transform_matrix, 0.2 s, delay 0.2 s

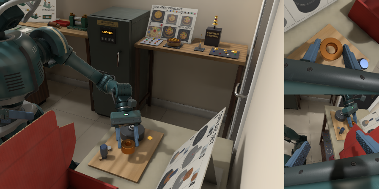R 300 -215 264, 27 81 -51, 91 -4 42, 110. L 550 11 79, 42 -63 -66, -82 -57 1, 53. Camera 865 -624 700, -34 80 -50, 92 40 3
right matrix: -0.321 0.907 0.272 0.300 0.578 -0.040 0.815 -0.215 0.750 0.419 -0.512 0.264; gripper: 0.110
left matrix: 0.381 -0.822 0.423 0.550 -0.533 -0.569 -0.626 0.011 0.755 0.013 -0.655 0.079; gripper: 0.053

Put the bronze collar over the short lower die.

right matrix: -0.321 0.907 0.272 0.300 0.579 -0.039 0.815 -0.214 0.750 0.419 -0.512 0.264
left matrix: 0.481 -0.690 0.541 0.524 -0.447 -0.724 -0.526 0.088 0.755 0.011 -0.656 0.109; gripper: 0.043
